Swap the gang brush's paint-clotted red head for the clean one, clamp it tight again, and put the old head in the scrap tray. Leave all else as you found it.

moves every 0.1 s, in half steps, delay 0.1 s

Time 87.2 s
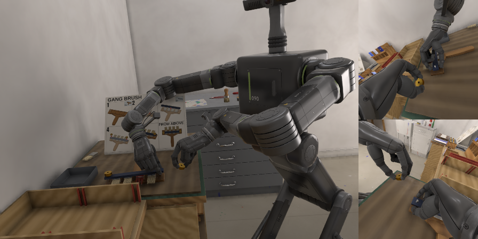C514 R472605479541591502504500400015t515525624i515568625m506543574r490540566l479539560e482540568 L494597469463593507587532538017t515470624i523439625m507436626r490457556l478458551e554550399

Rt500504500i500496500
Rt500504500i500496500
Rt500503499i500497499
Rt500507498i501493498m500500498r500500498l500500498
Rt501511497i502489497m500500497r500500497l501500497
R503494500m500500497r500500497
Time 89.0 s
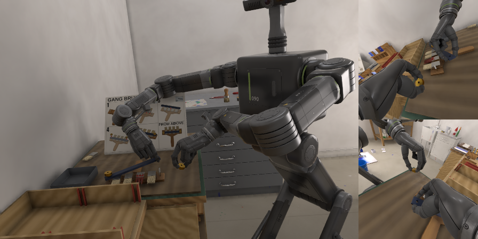C514 R468599496537592515539500408009t515530624i515564625m507545564r490541557l478541551e482538569 L494597469463593507587532538017t515470624i523439625m507436626r490457556l478458551e554550399

R490520527501480498500
R497516515503488500500
R501512506
hold
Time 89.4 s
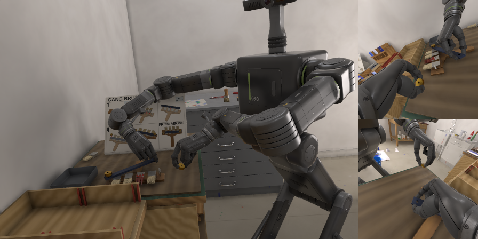C514 R465603502535591521553500415010t515530624i515564625m507545563r490543556l478541551e481539565 L494597469463593507587531538017t515470624i523439625m507436626r490457556l478458551e554550399

R503500500
hold
hold
hold
Re498480496
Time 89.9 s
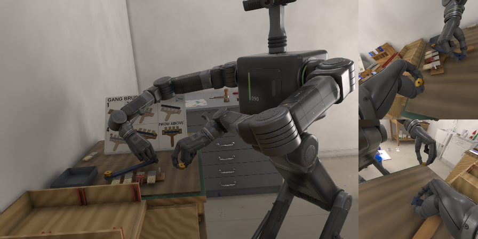C514 R465604502535591522553500415010t515530624i515564625m507545563r490543556l478541551e481540565 L494597469463593507587532538017t515470624i523439625m507436626r490457556l478458551e554550399

Re494468491
Re494464488
Re495470489
R503496500499500502500e497466490
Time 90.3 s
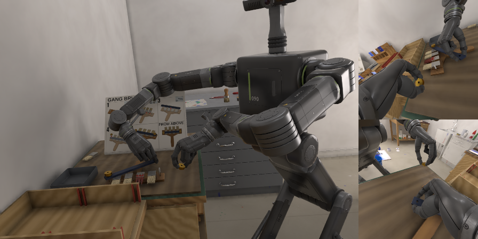C514 R465604502535591522553500415010t515530624i515564625m507545563r490543556l478541551e480535564 L494597469463593507587532538017t515470624i523439625m507436626r490457556l478458551e554550399

Re494466484
Re496472485
hold
hold
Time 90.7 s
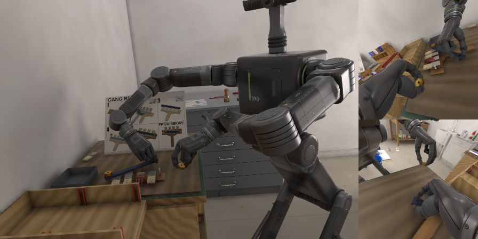C514 R465604502534591522553500415010t515530624i515564625m507545563r490543556l478541551e480528561 L494597469463593507587532538017t515470624i523439625m507436626r490457556l478458551e554550399

hold
Rt501506498i501493498
Rt500501500i500499500
Rt500499500i500501500
Rt500499500i500502500
R503498500t500499500i500502500
Rt500498500i500503500
hold
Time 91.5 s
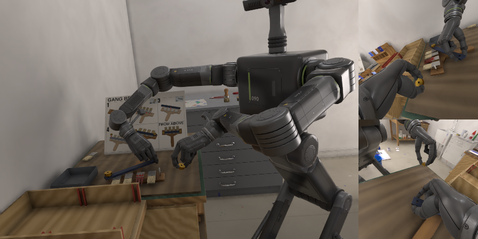C514 R465604502534591522553500415013t515527624i515566625m507545563r490543556l478541551e480528561 L494597469463593507587532538017t515470624i523439625m507436626r490457556l478458551e554550399

Rm500499504r500499504l500500502
R503496500t500499500m500498507l500499503
R503490500m500498507r500498506l501498506
R504478498500502500500m500499506r500500504
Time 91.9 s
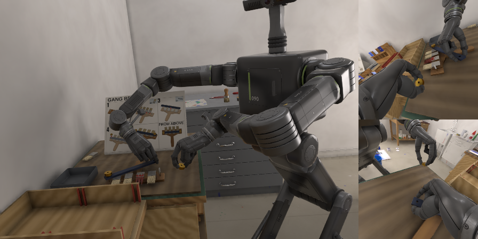C514 R465604502534591522553500415015t514526624i515568625m507544568r490542560l478541554e480528561 L494597469463593507587532538017t515470624i523439625m507436626r490457556l478458551e554550399

R502466494500508503500m499500505r500501503l500500503e505498521
R501462491503516507500m500500502r500500502l500500502e508498533
R498468486505526511500m500501502l500500502e508496533
R497476480504532512500r500499501e510488531
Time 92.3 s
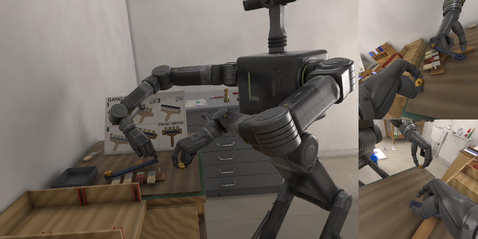C514 R464598501533592520546503411015t514525624i515569625m506543573r490542564l478540558e481527565 L494597469463593507587531538017t515470624i523439625m507436626r490457556l478458551e554550399

R496482478504536512500r500499501
R497486480504538512500r500499501
R497488480504538512500r500499501
R497488480504538512500r500500501 Lt502483495i500506498m498512495
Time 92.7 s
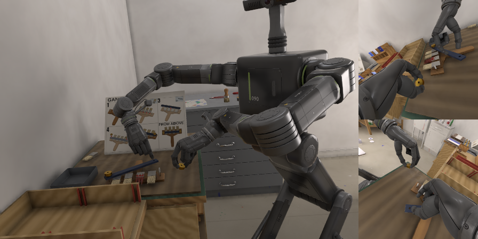C514 R463595497529594515521509403016t514525624i515569625m507544574r490540565l478539559e483524571 L494597469463593507587532538017t515470624i523439625m507436626r490457556l478458551e554550399

R495488479504538512500
R496488478502538511500e510472514
R498488479500538510500e507474510
R498488479500538510500e508484513
